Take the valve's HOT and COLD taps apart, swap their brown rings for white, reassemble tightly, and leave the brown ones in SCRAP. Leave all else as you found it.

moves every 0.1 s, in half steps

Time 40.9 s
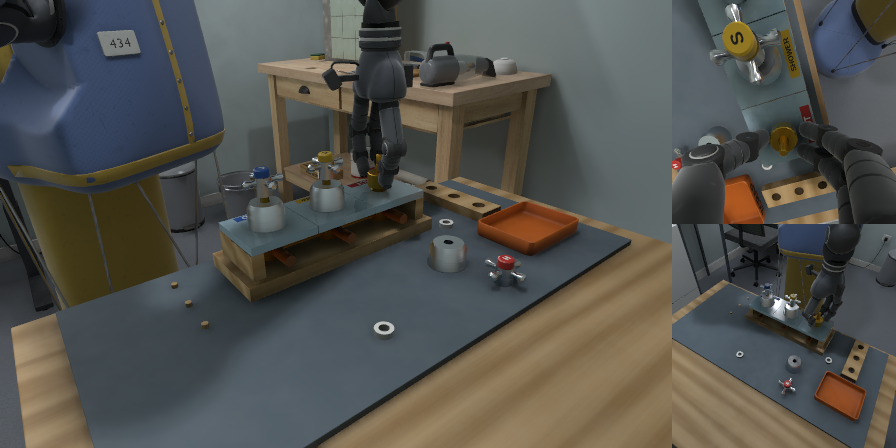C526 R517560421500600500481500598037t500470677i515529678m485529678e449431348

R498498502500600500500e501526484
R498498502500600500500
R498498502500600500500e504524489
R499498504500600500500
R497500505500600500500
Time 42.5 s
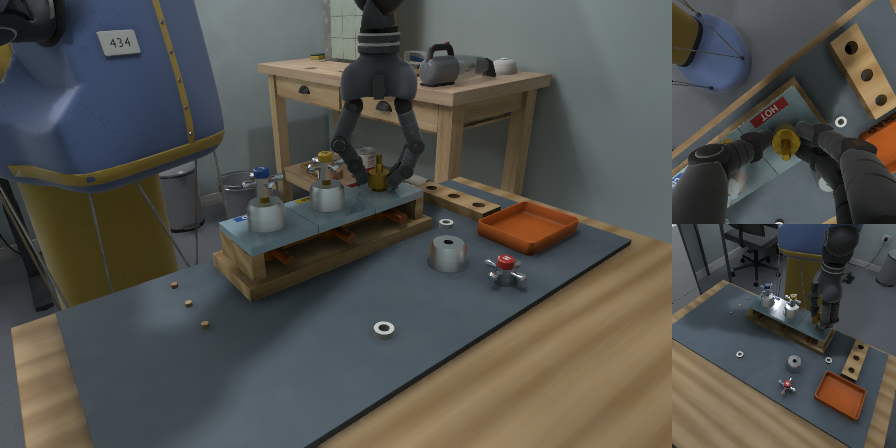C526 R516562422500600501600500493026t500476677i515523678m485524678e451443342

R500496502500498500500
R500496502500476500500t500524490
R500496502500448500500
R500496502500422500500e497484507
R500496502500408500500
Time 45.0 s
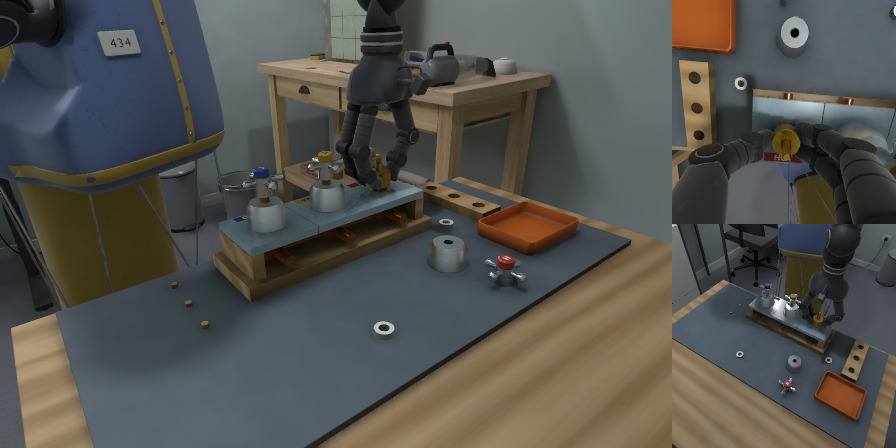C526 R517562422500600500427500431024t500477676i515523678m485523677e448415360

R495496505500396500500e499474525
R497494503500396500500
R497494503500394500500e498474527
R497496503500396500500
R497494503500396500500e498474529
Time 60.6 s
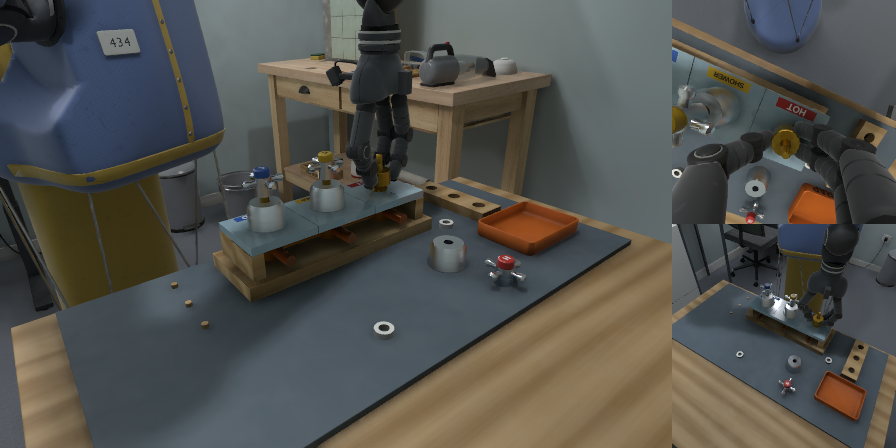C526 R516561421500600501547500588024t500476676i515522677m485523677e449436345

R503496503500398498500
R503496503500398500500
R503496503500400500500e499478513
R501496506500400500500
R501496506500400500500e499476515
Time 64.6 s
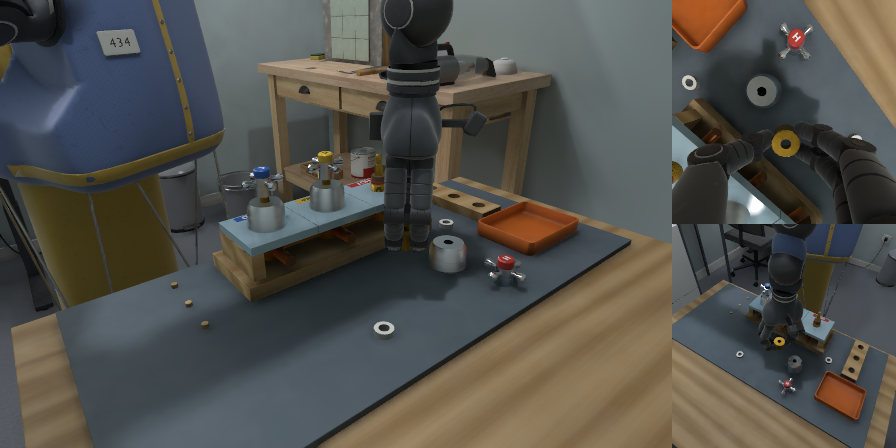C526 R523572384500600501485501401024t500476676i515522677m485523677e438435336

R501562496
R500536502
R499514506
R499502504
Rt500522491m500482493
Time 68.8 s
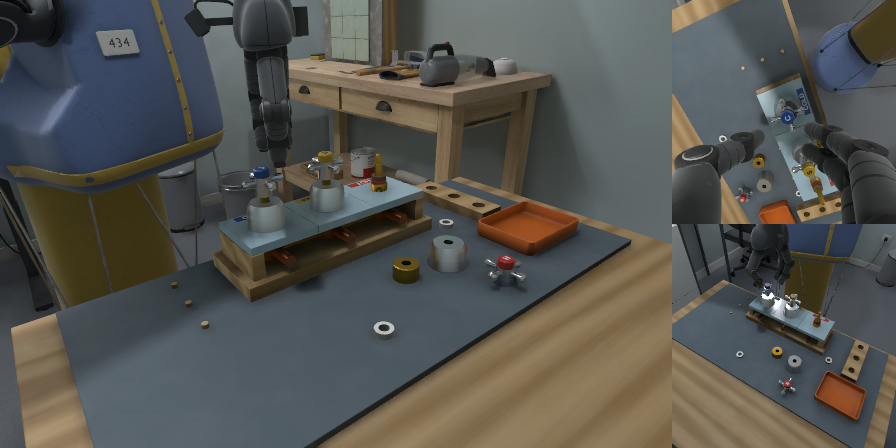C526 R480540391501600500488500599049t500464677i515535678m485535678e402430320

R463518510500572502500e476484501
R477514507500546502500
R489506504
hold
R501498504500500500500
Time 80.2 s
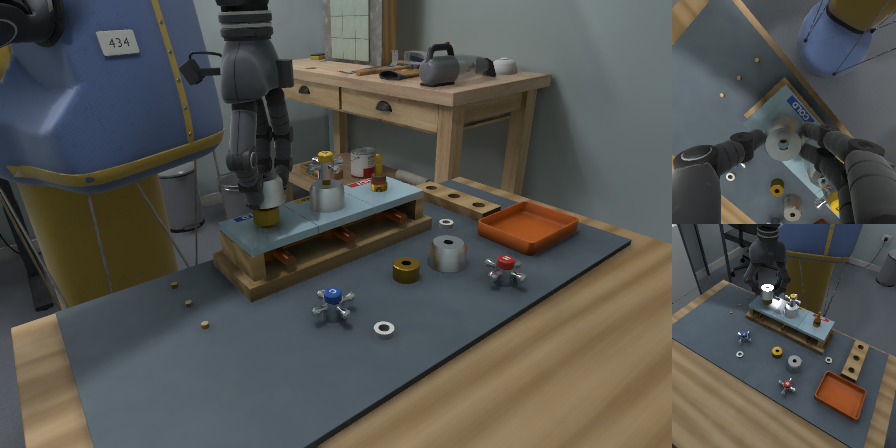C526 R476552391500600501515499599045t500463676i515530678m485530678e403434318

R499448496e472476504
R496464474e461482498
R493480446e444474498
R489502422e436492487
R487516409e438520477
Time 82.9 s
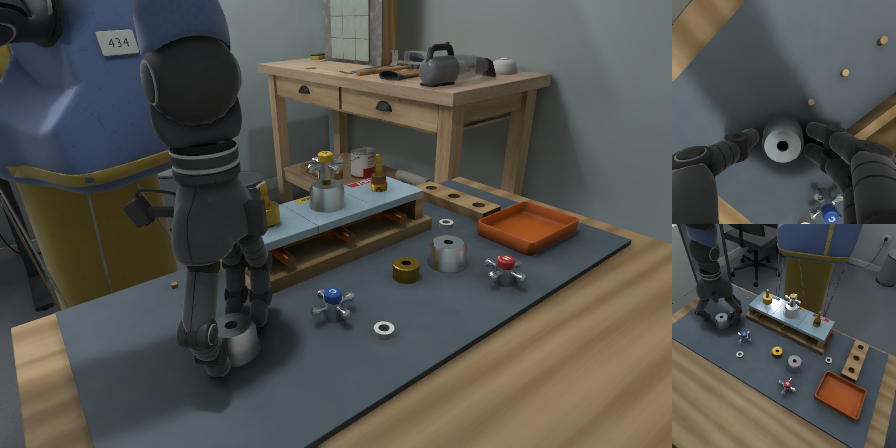C526 R471580348500600500515500599063t500455676i515540678m485540678e381453306

hold
hold
hold
R500476502
R500452502
R499432506
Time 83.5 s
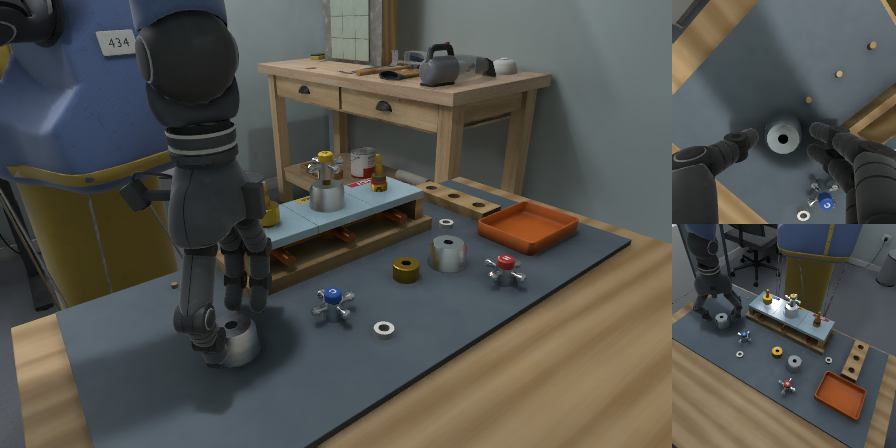C526 R472574348500600500515500599065t500455676i515542678m485542678e379451306

R501426514t500504500i500496500m500496500e486464511
R505418532t500512500i500489500m500489500e497456515
R507414552t500504500i500497500m500497500e508454519
R509420572t500502500i500498500m500498500e521454520
R510434586t500501500i500500501m500499500e531456522
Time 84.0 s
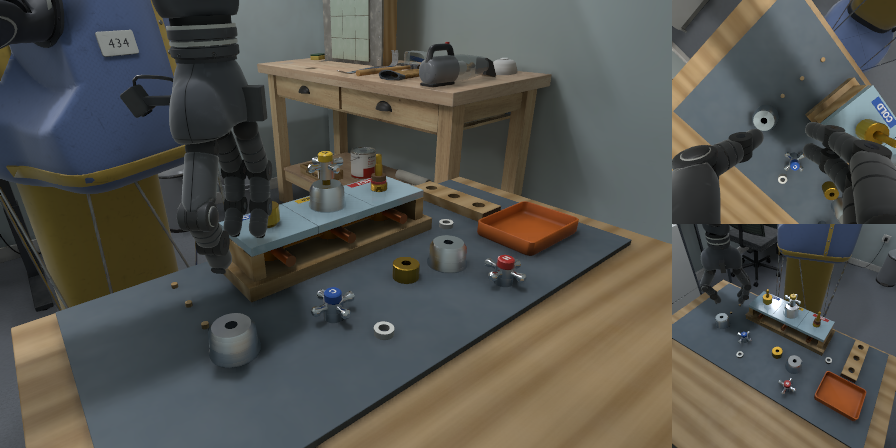C526 R473554360501600500515500599054t500461677i515537678m485537678e380440311

R512446596t500508498i500494499m500494499e542462522
R511458600t500503500i500497500m500497500e548466524
R510470604t500502500e554468525
R512480602t500506499i500494499m500495499e558476524
R510496586t500501500i500499500m500499500e555488519
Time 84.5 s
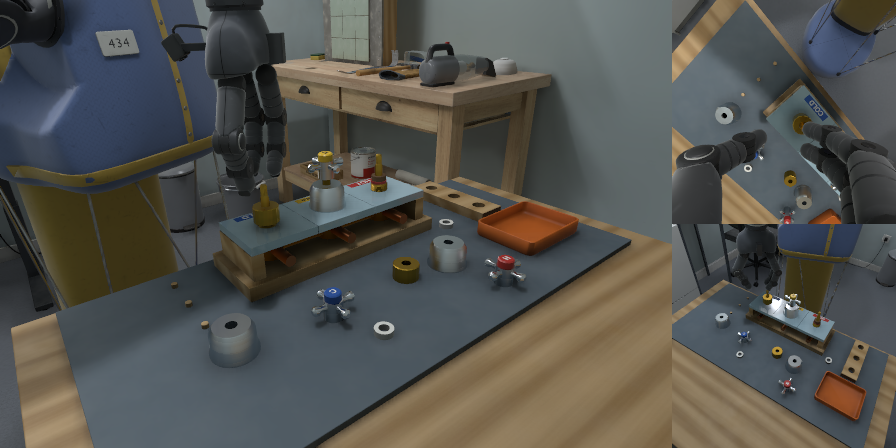C526 R475546385500600499515501599041t500468676i515532677m485532677e394429318

R507512562t500507499i500494499m500494499e543500511
R503512534t500500501i500499500m500500501
Rt500498501i500501501
Ri500502501m500502501
hold
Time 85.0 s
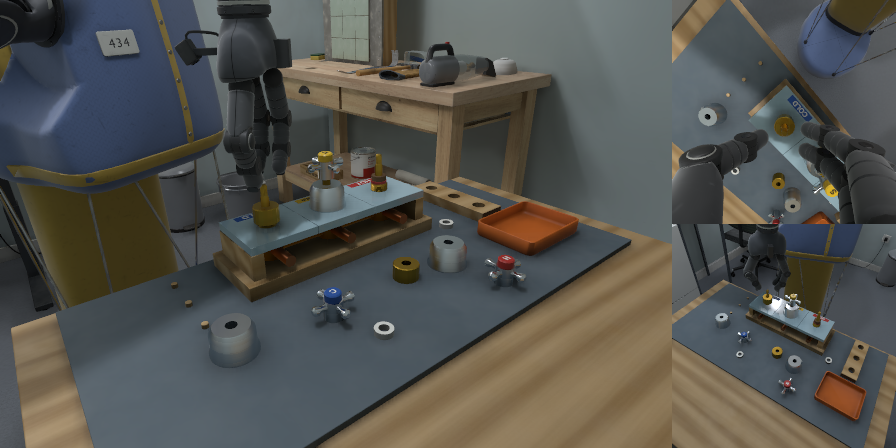C526 R476548391500600500515500599041t500468676i515531678m485531678e401428321

hold
R501508504
R501520504
R500540502
R498554502
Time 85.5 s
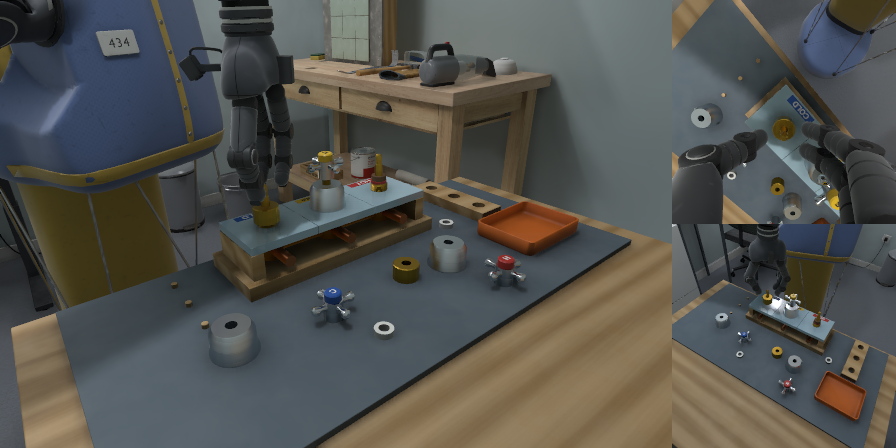C526 R476554391500600501515500599042t500467676i515531678m485531678e403431320

R498552502
R498540502e510524492
R499520504
hold
hold
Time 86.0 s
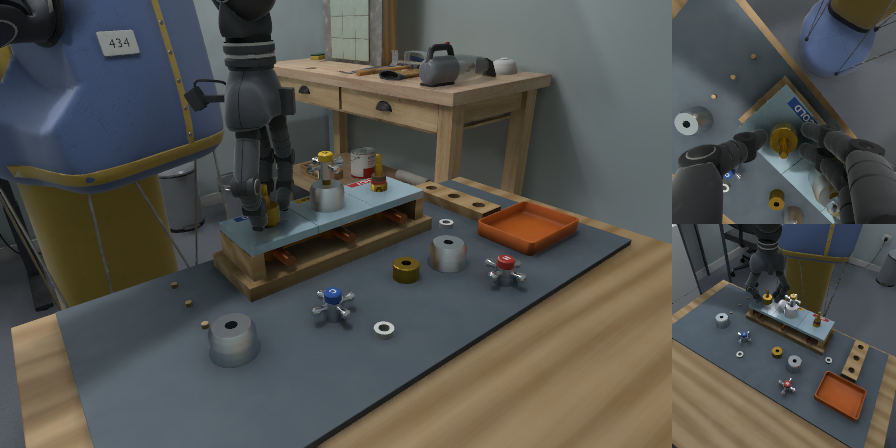C526 R476562391500600500515500599042t500467676i515531678m485531678e406436319

Rt500504500i500496500m500496500
Rt500505500i500495500m500495500
Rm500495500
Rt500505500i500495500m500495500
Rt500499500i500495500m500495500
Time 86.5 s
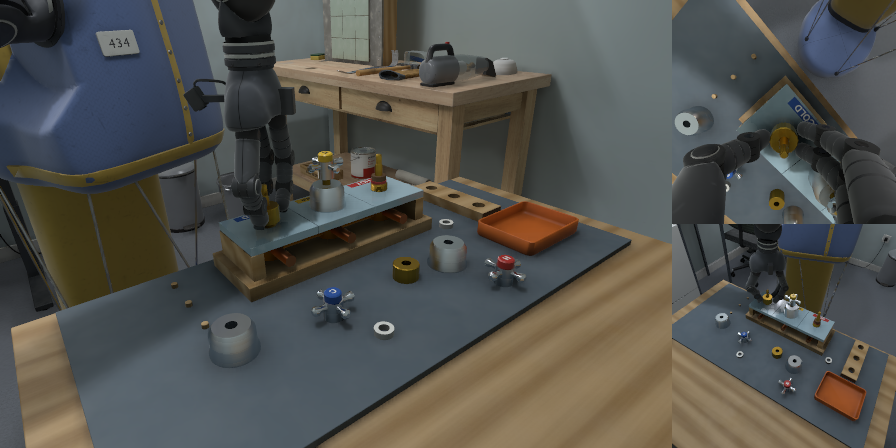C526 R476562391500600500515500599031t500472677i515525678m485525678e406436319

Rt500499500i500495500m500495500
Ri500495500m500495500
Ri500495500m500495500
Ri500499500m500495500
Rt500509498i500494498m500494498
Rt500518494i500488495m500488495
Rt500525490i500482492m500482492
Ri500482493
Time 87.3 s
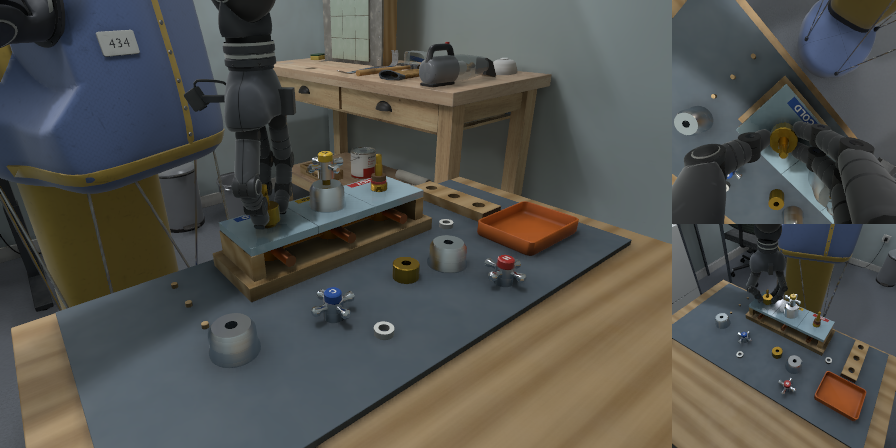C526 R476562391500600501515499599025t500473676i515520677m485520678e406436319

Rt500524491i500482493m500482493
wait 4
R500494502
hold
hold
R500494502498474500500
R500494502500444500500
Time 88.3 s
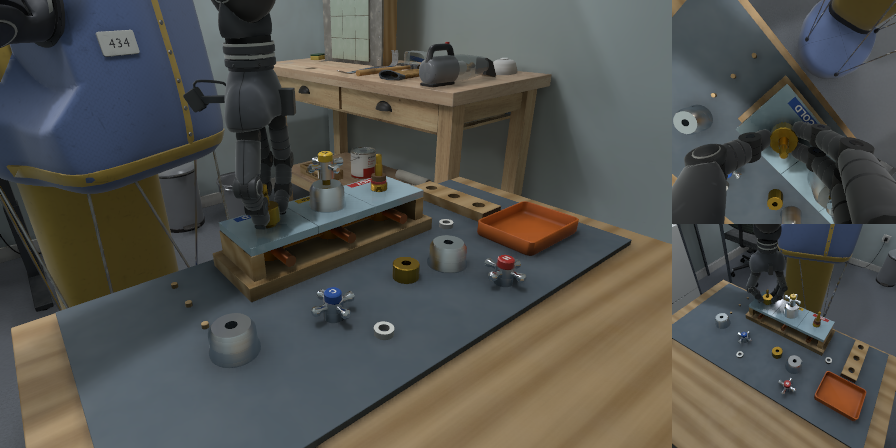C526 R476562391500600501509499600024t500474676i515520677m485519678e406436319

R500494502500420500500e496496501
R500494502500406498500
R500494502498400498500e499490504
R502494502498398498500
R503494503498398500500e501490504
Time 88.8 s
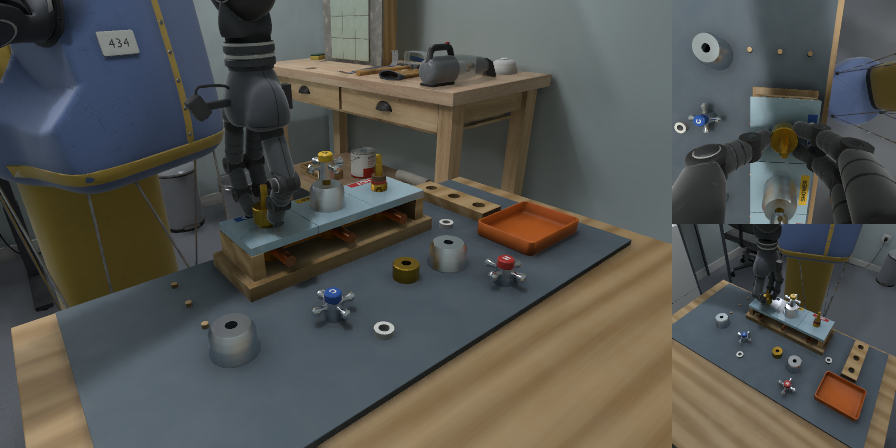C526 R476562391500600501433499574024t500474676i515521678m485520678e406435319

R503494503500398500500
R503494503500398498500e497490503
R503494503500398498500
R503494503500396498500e497490503
R503494503500396498500
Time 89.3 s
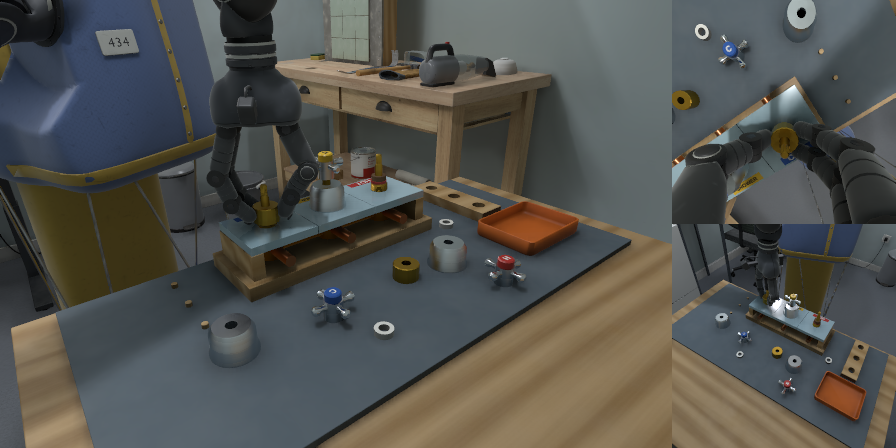C526 R476562391499600501400499492024t500475676i515521678m485520678e407432321

R503494505500398498500e494494501
R501494506500398498500
R501494506502398498500t500521491i500479493m500480492e492494502
R501494506502398498500
R501494506502398498500e492494502
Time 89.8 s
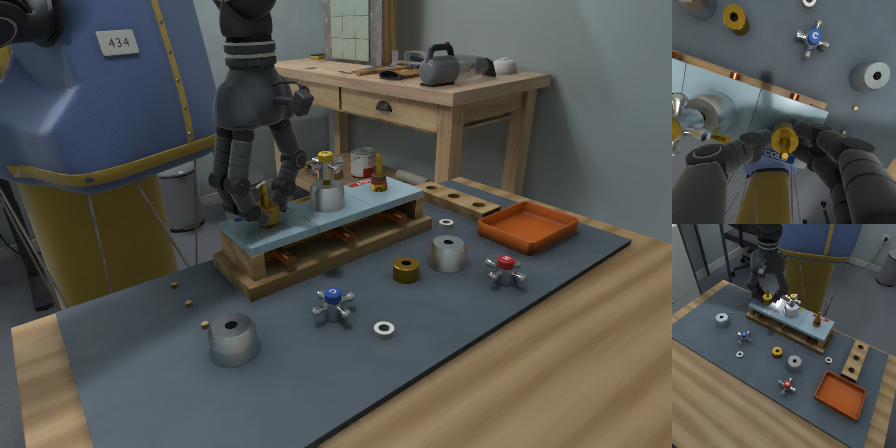C526 R476562391500600500446500416024t500475676i515521678m485520678e407430322

R501494506502398500500
R501494506502398500500e492496500
R501494506502398500500
R501494506502396498500e490494500
R501494506502400500500
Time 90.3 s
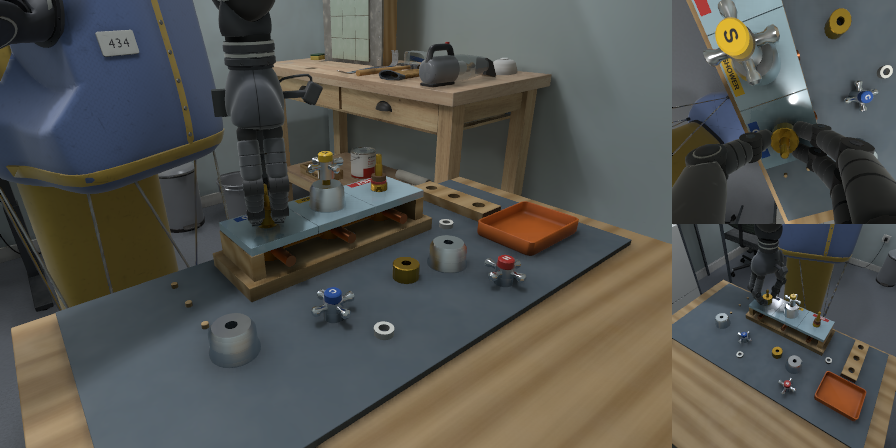C526 R476562391500600500533500406024t500474676i515521678m485520678e407427323

R499494506502414500500
R501494506502434500500
R499494506502464500500
Re496498501
hold
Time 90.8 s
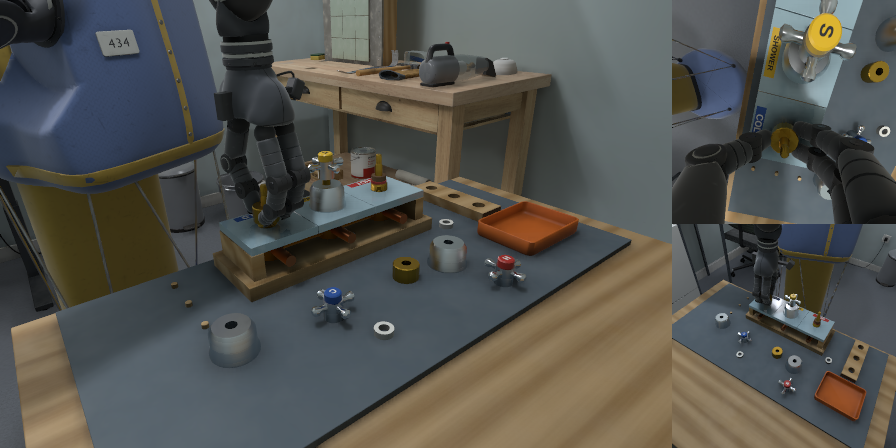C526 R476562391501600500573499432024t500474676i515521678m485520678e406427324

hold
Rt500515495i500487496m500487496
Rt500503499i500497499m500497499
Rt500499500i500501500m500501500
Rt500498500i500502500m500502500
R501496506t500497500i500503500m500503500
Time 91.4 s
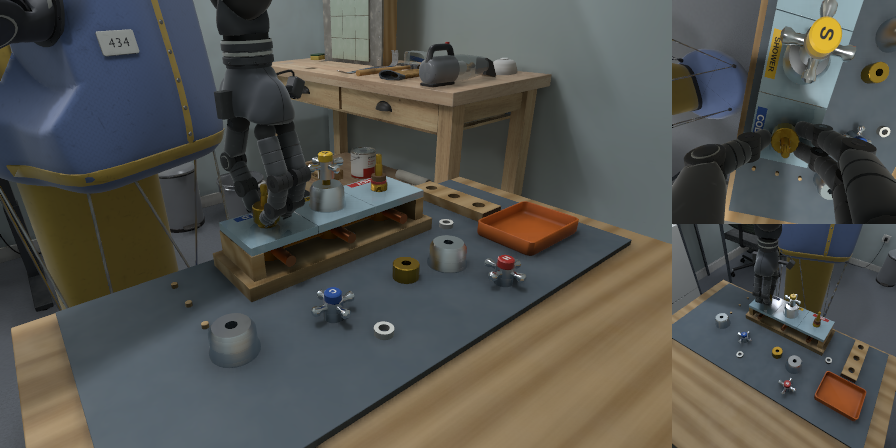C526 R476561392501600500573500432029t500472676i515524678m485524679e406426324

Rt500496500i500503500m500503500
Rm500502499
Rt500500499
hold
Rt500502500
R498496502500508500500i500503499m500503500
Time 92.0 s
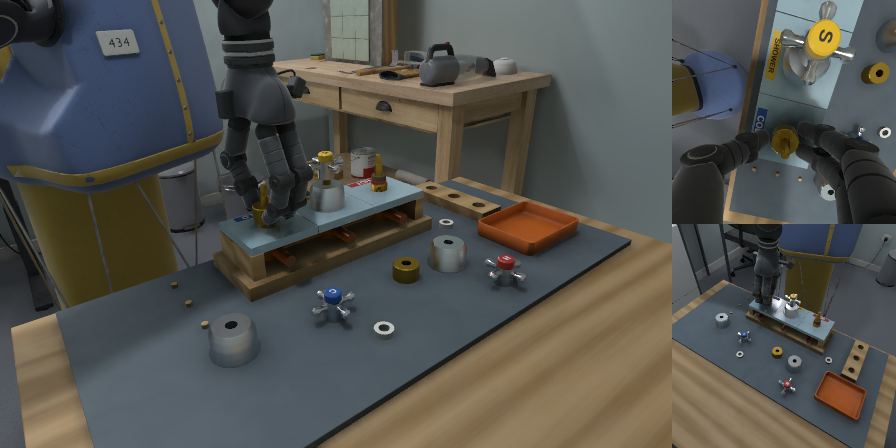C526 R476561392500600501573500432034t500470676i515526678m485526678e406426324

R498496502500534500500t500500501
R499494504500562500500
R501492504498584500500t500499500i500501500e499506496
R501492504498594500500e500504498
R501494504500598500500e495506495
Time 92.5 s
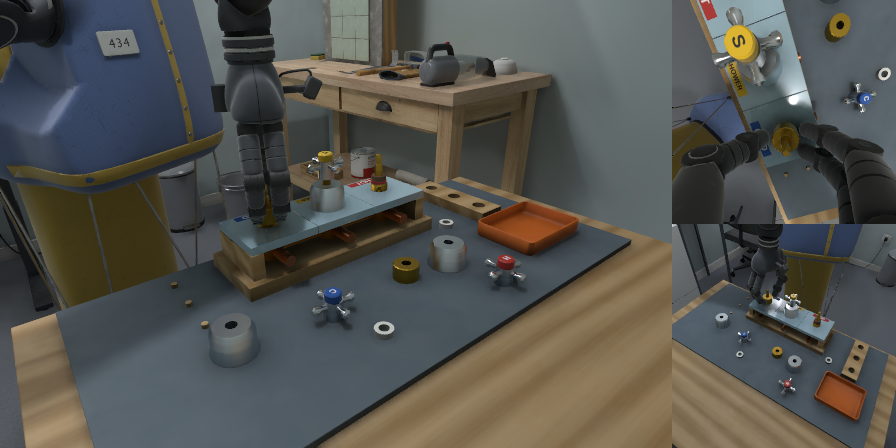C526 R476560392500600500516500401037t500470676i515529678m485529678e406427323

R501496504500600500500
R500496502500600500500
R500498502500600500500e496512493
R500498502500598500500
R501496504500598500500
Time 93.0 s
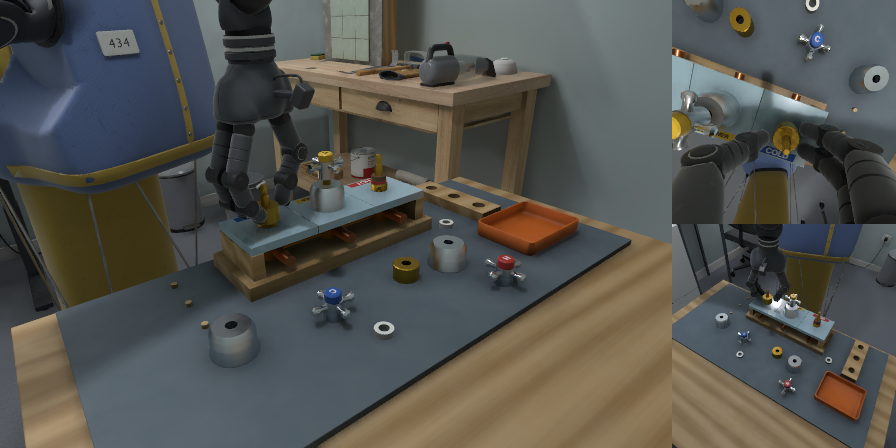C526 R476560392500600501433501426037t500470676i515529678m485529678e406429322

R500498502500600500500e496512493
R500498502498600500500
R500498502498600500500
R500498502500600500500e496512493
R500498500500600500500
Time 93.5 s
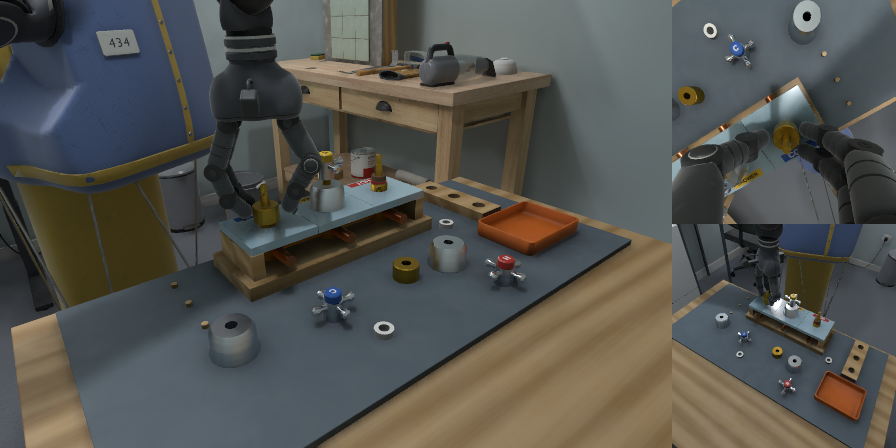C526 R477560391500600501400500507037t500470676i515529678m485529678e406431321

R498496500500598500500e494510493
R498498502500598500500
R498498502500600500500e494512493
R498498502500600500500
R498496502500600500500e495510495
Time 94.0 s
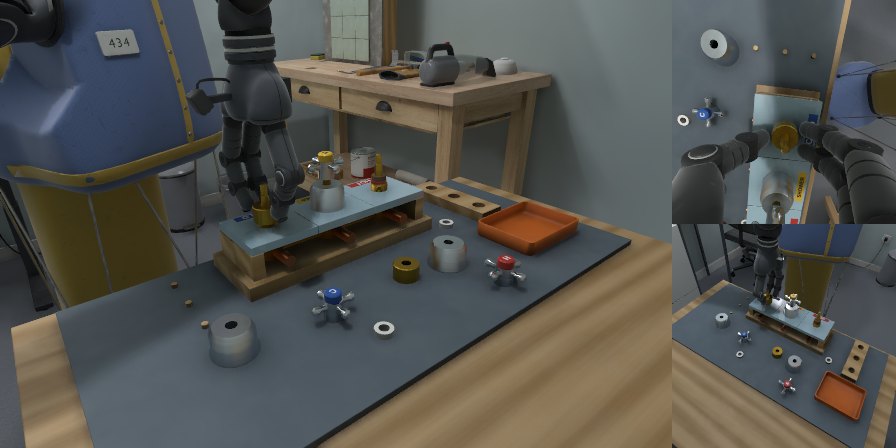C526 R476560391501600501443500582037t500470676i515529678m485529678e405434320

R498498502500600502500
R498498502498600502500e498510492
R498498502498598500500
R498496502500598500500e495508495
R497498503500600500500
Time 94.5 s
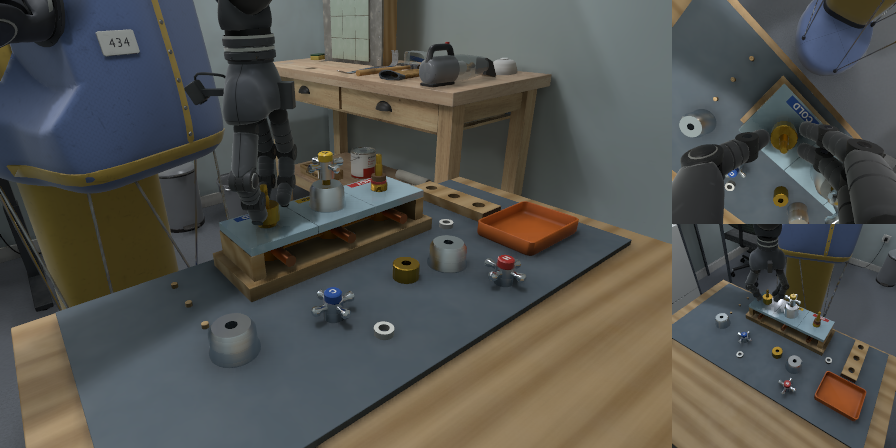C526 R476560391500600501529499596037t500470676i515529678m485529678e405435319

R497498503500600500500
R499500504500600500500e497512495
R499498504500600500500
R499498504498600500500e499508496
R499500504498598500500
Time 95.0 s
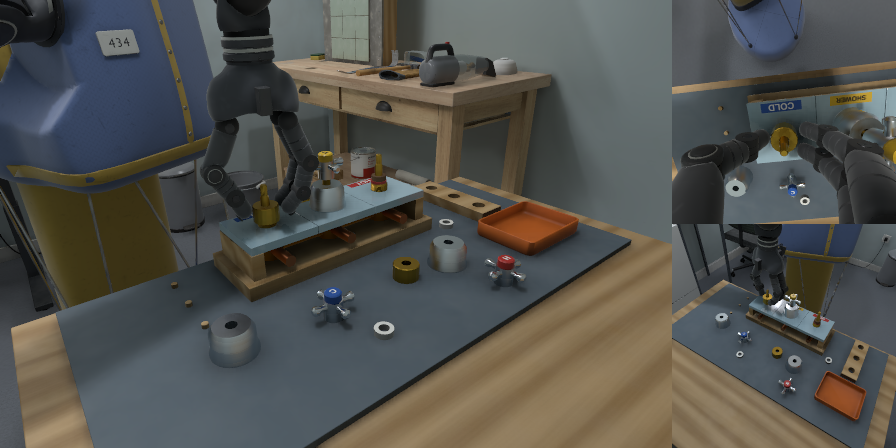C526 R476560391500600500593500537037t500470676i515529678m485529678e406437318

R499502504500594500500e499512496
R499504504500584500500
R498504502500562500500t500504500i500496500m500496500
R500502502500532500500
Rt500504500i500496500m500496500
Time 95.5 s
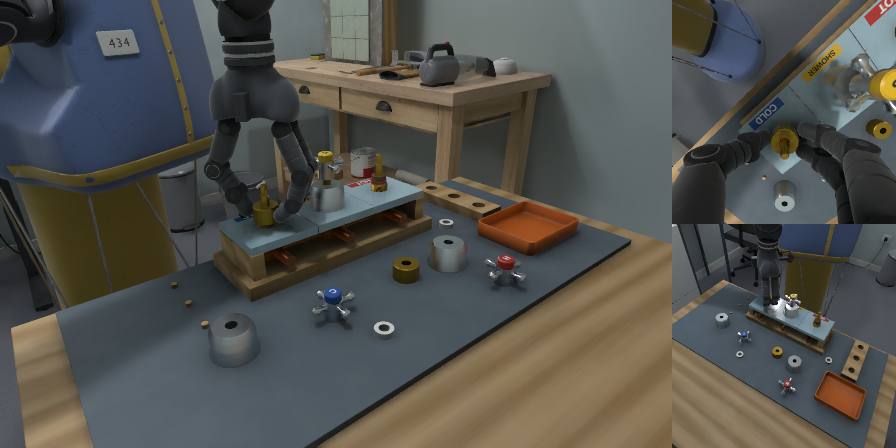C526 R476562391500600501599500483031t500472676i515526678m485526678e406440317

Rt500501500i500496500m500496500
Rt500499500i500496500m500496500
Ri500496500m500496500
Ri500496500m500501500
Rt500501500i500501500m500499500
Rt500509497i500495498m500494498
Rt500518494i500489496m500487496
Ri500487496m500487496
Rt500516495m500487496
R499496504500486500500t500517494i500487496m500486495
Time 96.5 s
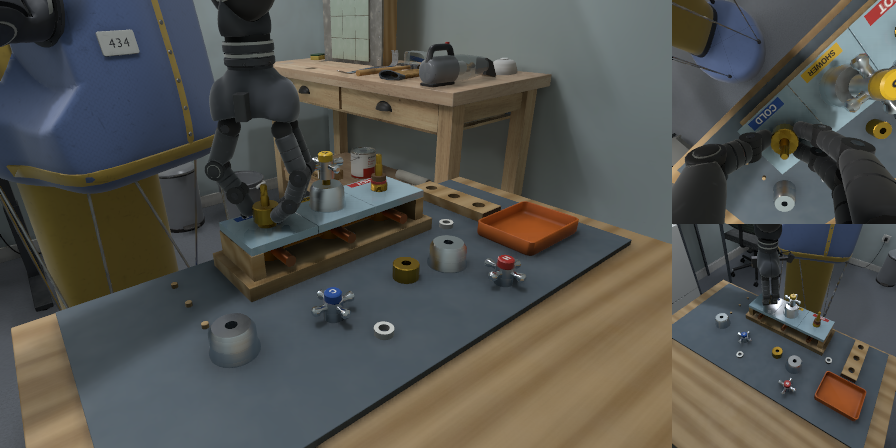C526 R476562391500600500599500483025t500474676i515521677m485522678e406440317

R498496502500460500500e494498499
R500496502500434500500
R500496502500414500500t500520492i500485494m500484494e496496501
R500496502500404500500t500522491i500483493m500482493
R500496502500400500500t500523491e496494501
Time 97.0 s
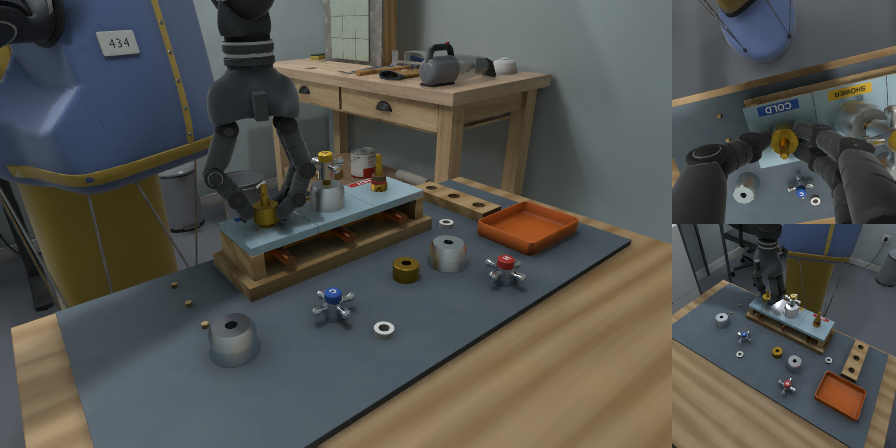C526 R476562391500600501591500542024t500474676i515521677m485521677e406438318

R500496502500400500500i500483494
R502496502500400500500e496492501
R502496502500400498500
R502496502500400498500e494496499
R502496502500400500500
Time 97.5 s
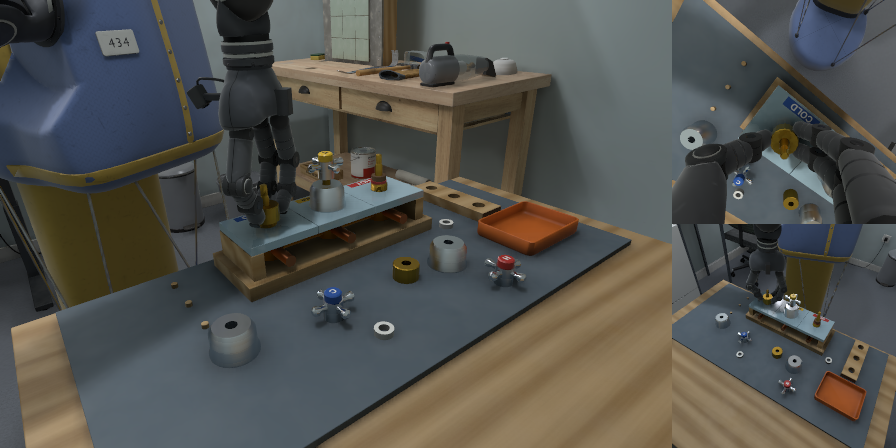C526 R476562391500600500523500597024t500475676i515521677m485521677e406436318

R505496503500400500500e498494502
R505496503500400500500
R505496503500400498500e496494501
R505496505500400500500
R503496505500400500500e496496501
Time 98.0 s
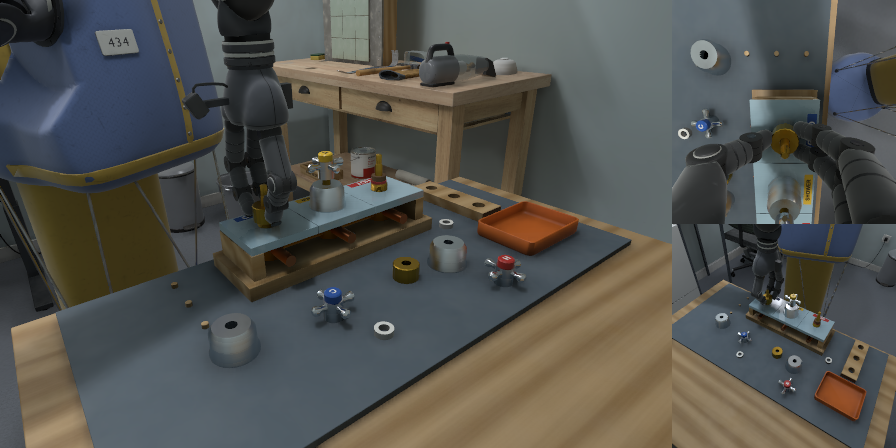C526 R476561391500600500438500578024t500475676i515521678m485521677e407434320

R503496505502400500500
R503496505502402498500e492494502
R503496505500402498500
R504496507500400500500
R502496508500400500500e498496500
